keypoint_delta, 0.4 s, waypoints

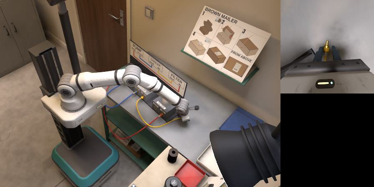R 339 1355 987, 26 93 25, 19 21 -96, 30. Base. Camera 1374, 2 75 67, 100 -2 0

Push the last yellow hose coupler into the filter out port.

R500502500506506473494493531 B500500500
